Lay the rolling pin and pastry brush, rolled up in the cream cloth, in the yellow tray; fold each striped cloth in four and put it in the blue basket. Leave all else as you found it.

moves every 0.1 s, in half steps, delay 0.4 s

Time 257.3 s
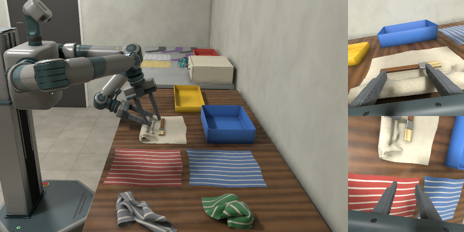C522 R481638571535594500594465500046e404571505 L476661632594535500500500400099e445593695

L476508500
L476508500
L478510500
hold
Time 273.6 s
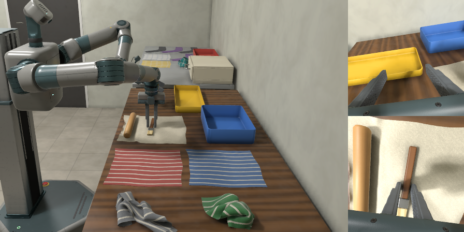C522 R475670629500600499600500499021e440580554 L488640696589547500500500400099e420570770

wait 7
R496492499
R490486498502500498500
R480484497e493484491
R470486495e493484491
R464492496500498500500e494490489
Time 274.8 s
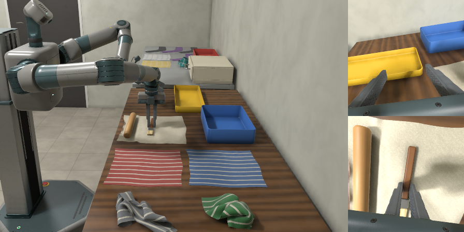C522 R475670629500600499600500499017e440580555 L488640696589547500500500400099e420570770

R462494498e496496489
R460498497e496502487
R458500497500498500500e496498489
R458502497
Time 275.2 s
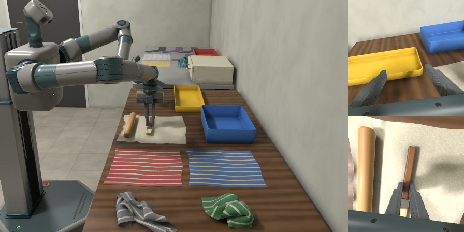C522 R473668629501600500600499499017e439578553 L488640696589547500500500400099e420570770

R462506498
R468508499
R476510498
R484508499
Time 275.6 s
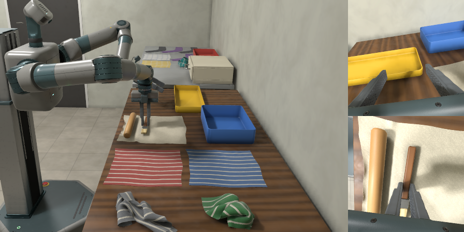C522 R466668628501600500600499500017e438577551 L488640696588547500500500400099e420570771

hold
R496500499
hold
hold
